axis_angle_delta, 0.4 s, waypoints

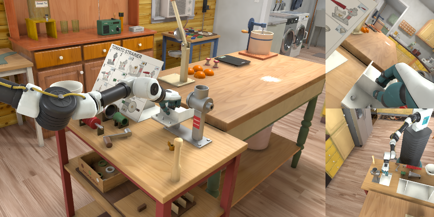R 463 -767 102, 27 -15 -95, 78 -55 31, 0, tips 17 41 124, 25 56 125, 9 54 126, -10 43 56, -22 41 51. Base. Camera -589 -836 620, 90 8 -43, 11 -99 4

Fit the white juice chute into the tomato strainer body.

position: 0.0 0.0 0.0; rotation: -0.35 -0.77 -0.53 0.2; gripper: 1.7; thumb: -0.1 -1.2 0.0; index: 0.0 1.0 0.0; middle: 0.2 1.2 0.0; ring: 0.0 -0.1 0.2; little: 0.0 -0.1 0.1
base: 0.0 0.0 0.0
